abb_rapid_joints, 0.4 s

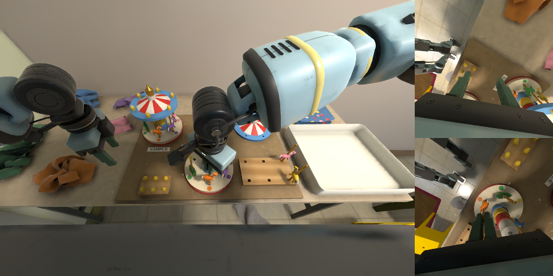R joints 138 12 -112 116 -74 65 140, 359 -7 164, 0 1 -100, 69 72 0, 5. L joints 115 64 -86 126 94 -94 -12, 399 282 186, -1 -1 -100, 96 29 -1, 58. Torso joints 431. Base. Head 0 51. Camera 176 0 534, 62 0 -78, 0 -100 0
T_ROB_R: MoveAbsJ [138.4,11.8,-111.9,116.3,-74.0,65.1,140.3], vmax, fine, tool0;
T_ROB_R: g_MoveTo 5.2;
T_ROB_L: MoveAbsJ [115.1,64.3,-85.8,125.6,94.0,-93.7,-11.7], vmax, fine, tool0;
T_ROB_L: g_MoveTo 57.9;
Set_torso [430.9];
Set_base [0.0,0.0,0.0];
Set_head [0.0,51.5];

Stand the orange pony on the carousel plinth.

T_ROB_R: MoveAbsJ [136.9,11.2,-113.5,116.4,-76.3,63.7,141.2], vmax, fine, tool0;
T_ROB_R: g_MoveTo 0.2;
